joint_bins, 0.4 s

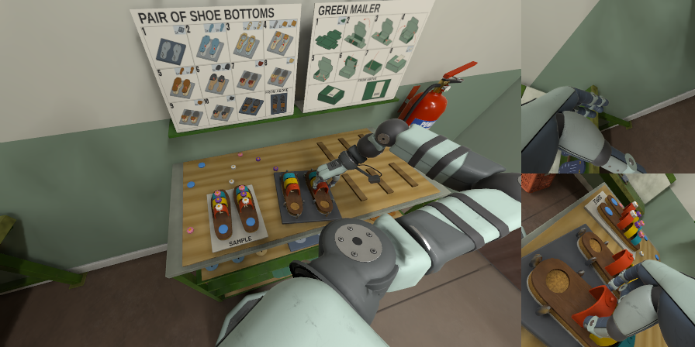R joints 73 121 104 113 63 -39 -140, 243 -463 951, 1 1 -100, 60 80 1, 24, tips 12 15 104, 12 64 105, 6 38 53, -8 36 46. L joints 157 -10 -54 118 -50 -13 -13, 448 357 1106, 0 0 -100, -100 0 0, 81, tips 13 10 103, 18 -89 104, 3 -89 105, -11 -90 102. Torso joints 725. Base. Head -41 49. Camera 110 -51 1455, 49 -43 -76, -66 -75 0

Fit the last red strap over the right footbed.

128 128 134 129 132 126 130 78 127 112 131 126 143 131 128 128 128 128 128 128 128 128 128 128 128 128 127 255 128 128 128 128 128 128 128 128 128 128 128 128 128 128 128 128 128 128
